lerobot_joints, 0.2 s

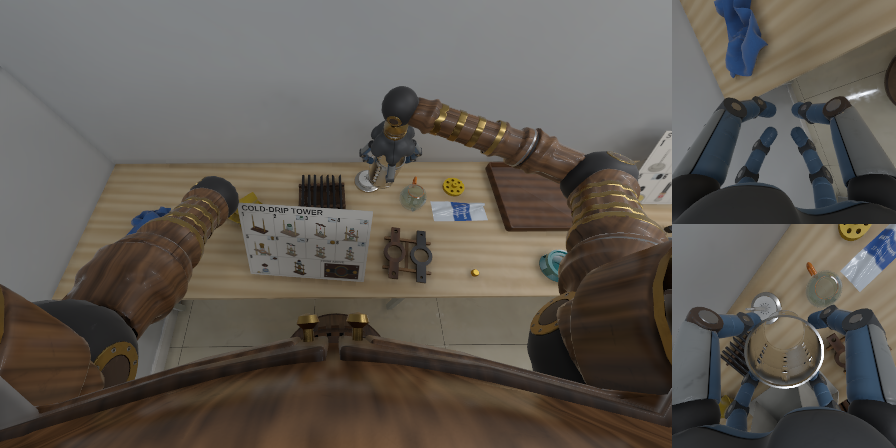R joints 48 68 -95 114 51 -94 -110, 670 -188 280, 28 -12 -95, -96 5 -28, 95, tips 0 -57 178, 58 0 178, 0 58 178, -58 0 178. L joints 1 55 124 140 -15 -106 -35, 205 612 212, 37 31 -87, 33 -92 -19, 38, tips 0 29 179, 29 0 179, 0 -29 179, -29 0 179. Torso joints 526. Base. Camera 100 -2 950, 45 -1 -89, -2 -100 0
{"right_j1.pos": 47.7, "right_j2.pos": 68.4, "right_j3.pos": -95.1, "right_j4.pos": 114.4, "right_j5.pos": 50.6, "right_j6.pos": -94.0, "right_j7.pos": -110.4, "right_grip.pos": 49, "right_thumb_x.pos": 0.0, "right_thumb_y.pos": -57.0, "right_thumb_z.pos": 178.2, "right_index_x.pos": 57.6, "right_index_y.pos": 0.0, "right_index_z.pos": 178.4, "right_middle_x.pos": 0.0, "right_middle_y.pos": 57.7, "right_middle_z.pos": 178.2, "right_ring_x.pos": -57.6, "right_ring_y.pos": 0.1, "right_ring_z.pos": 178.1, "left_j1.pos": 1.0, "left_j2.pos": 54.7, "left_j3.pos": 123.5, "left_j4.pos": 139.9, "left_j5.pos": -14.6, "left_j6.pos": -106.3, "left_j7.pos": -34.8, "left_grip.pos": 19, "left_thumb_x.pos": 0.0, "left_thumb_y.pos": 28.9, "left_thumb_z.pos": 179.0, "left_index_x.pos": 28.8, "left_index_y.pos": 0.0, "left_index_z.pos": 178.8, "left_middle_x.pos": -0.1, "left_middle_y.pos": -28.6, "left_middle_z.pos": 178.8, "left_ring_x.pos": -28.8, "left_ring_y.pos": 0.0, "left_ring_z.pos": 178.8, "t1.pos": 526.0, "forward.pos": 0.0, "left.pos": 0.0, "turn_left.pos": 0.0}

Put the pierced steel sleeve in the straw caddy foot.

{"right_j1.pos": 38.4, "right_j2.pos": 70.3, "right_j3.pos": -91.6, "right_j4.pos": 107.5, "right_j5.pos": 54.5, "right_j6.pos": -96.4, "right_j7.pos": -111.7, "right_grip.pos": 41, "right_thumb_x.pos": 0.0, "right_thumb_y.pos": -43.1, "right_thumb_z.pos": 174.5, "right_index_x.pos": 37.0, "right_index_y.pos": -0.8, "right_index_z.pos": 173.3, "right_middle_x.pos": 0.1, "right_middle_y.pos": 37.3, "right_middle_z.pos": 172.7, "right_ring_x.pos": -37.3, "right_ring_y.pos": -0.1, "right_ring_z.pos": 172.6, "left_j1.pos": 1.1, "left_j2.pos": 54.6, "left_j3.pos": 123.5, "left_j4.pos": 139.9, "left_j5.pos": -14.6, "left_j6.pos": -106.5, "left_j7.pos": -34.9, "left_grip.pos": 19, "left_thumb_x.pos": 0.0, "left_thumb_y.pos": 28.6, "left_thumb_z.pos": 179.3, "left_index_x.pos": 28.8, "left_index_y.pos": 0.0, "left_index_z.pos": 179.2, "left_middle_x.pos": -0.1, "left_middle_y.pos": -28.6, "left_middle_z.pos": 179.2, "left_ring_x.pos": -28.7, "left_ring_y.pos": 0.0, "left_ring_z.pos": 179.3, "t1.pos": 526.0, "forward.pos": -0.1, "left.pos": 0.0, "turn_left.pos": 0.0}
